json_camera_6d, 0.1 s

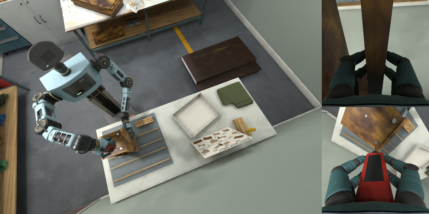R -309 250 785, 22 39 89, 52 -82 23, 35, tips 19 -27 129, 19 24 129, -19 25 130, -19 -24 130. L -270 275 1128, 33 88 -33, 94 -34 3, 9, tips 19 12 130, 19 -13 131, -19 -13 131, -19 12 131. Base. Camera 1335, -4 -34 -94
{"right": {"position": [-0.309, 0.250, 0.785], "rotation": [-0.826, -0.409, 0.388, 0.517, -0.824, 0.232], "gripper": 0.035, "thumb": [0.019, -0.027, 0.129], "index": [0.019, 0.024, 0.129], "middle": [-0.019, 0.025, 0.130], "ring": [-0.019, -0.024, 0.130]}, "left": {"position": [-0.270, 0.275, 1.128], "rotation": [0.088, 0.322, 0.943, 0.941, -0.337, 0.028], "gripper": 0.009, "thumb": [0.019, 0.012, 0.130], "index": [0.019, -0.013, 0.131], "middle": [-0.019, -0.013, 0.131], "ring": [-0.019, 0.012, 0.131]}, "base": [0.000, 0.000, 0.000]}

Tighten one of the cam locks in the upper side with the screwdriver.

{"right": {"position": [-0.301, 0.256, 0.794], "rotation": [-0.822, -0.405, 0.401, 0.519, -0.821, 0.236], "gripper": 0.020, "thumb": [0.019, 0.004, 0.115], "index": [0.019, -0.021, 0.100], "middle": [-0.020, -0.019, 0.103], "ring": [-0.018, 0.020, 0.102]}, "left": {"position": [-0.270, 0.274, 1.128], "rotation": [0.089, 0.319, 0.944, 0.940, -0.339, 0.026], "gripper": 0.000, "thumb": [0.019, -0.021, 0.107], "index": [0.019, 0.032, 0.089], "middle": [-0.019, 0.032, 0.090], "ring": [-0.019, -0.035, 0.088]}, "base": [0.000, 0.000, 0.000]}
